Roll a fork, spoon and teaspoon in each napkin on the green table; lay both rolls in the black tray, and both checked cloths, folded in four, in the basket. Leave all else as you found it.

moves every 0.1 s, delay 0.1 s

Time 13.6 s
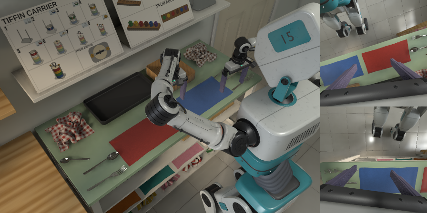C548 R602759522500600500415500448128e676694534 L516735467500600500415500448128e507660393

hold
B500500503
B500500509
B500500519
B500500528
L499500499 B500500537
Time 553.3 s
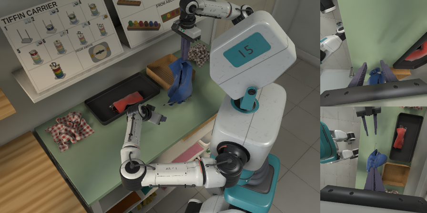C548 R534706514500600499435501576002e600665539 L505767475536575555415503552051e483709363

L501499504500502500500
L502497508501504500497
L504495514502507501500
L505493519502510502500
L506492522503512502496
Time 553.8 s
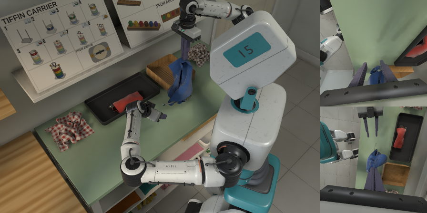C548 R534706514500600500435501576002e600665539 L507765479540575553419502559048e483710367

L506493523503512502495
L507495521502510502500e504499528
L508498519502507502500e504498523
L508502516502504501500
L508506512
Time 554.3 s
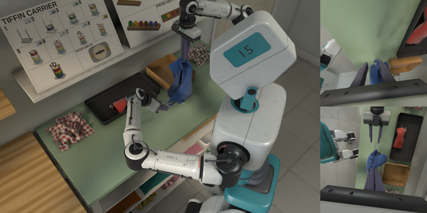C548 R534706514500600499435501576002e600665539 L510763491547574548432496573043e485711383

L509508511
L509509511500500501497
L509508510
L508507508
L505506506
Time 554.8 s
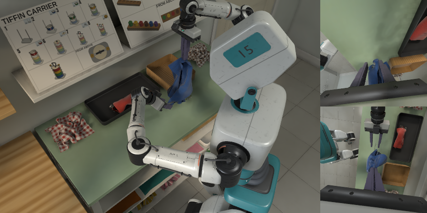C548 R534706514500600499435501576002e600665539 L515767497547574547433496574043e487713389

L503504504
L502502502
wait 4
L500499500500500500480
hold
L500500500
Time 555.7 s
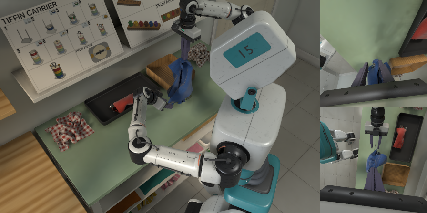C548 R534706514500600499435501576002e600665539 L517768498547574548432496574040e488714391

hold
hold
hold
L500500500500500500480
hold
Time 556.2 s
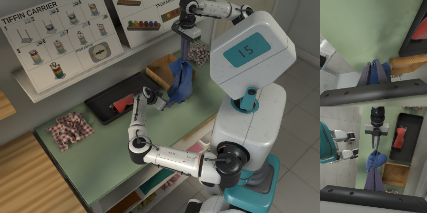C548 R534706514500600499435501576002e600665539 L517768498547574548432496574010e488714391

hold
hold
hold
hold
hold
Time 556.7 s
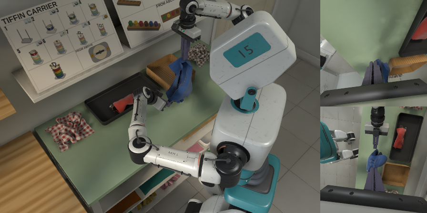C548 R534706514500600499435501576002e600665539 L517768498547574547432496574003e488714391

hold
hold
hold
hold
hold
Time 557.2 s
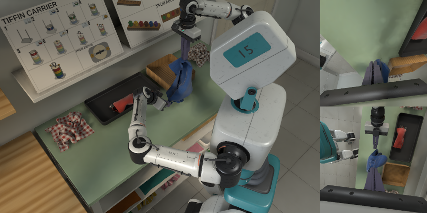C548 R534706514500600499435501576002e600665539 L517768498547574547432496574003e488714391

hold
hold
hold
L499501499
L498502498
L497503497
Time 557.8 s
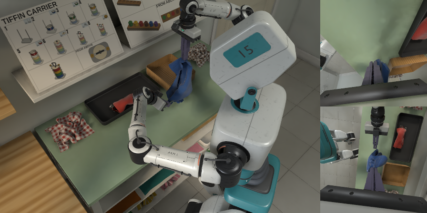C548 R534706514500600499435501576002e600665539 L516769498547574547432496574003e488714391

L496504496
L495505495
L494505495
L493506495
L493506495
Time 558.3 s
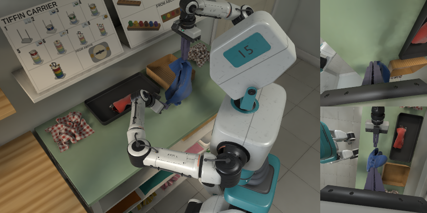C548 R534706514500600499435501576002e600665539 L514771496547574548432496574003e487716389

L494506494e499501495
L494506494e499500495
L494506495e499501496
L494506495e499503496
L494505495e499502496
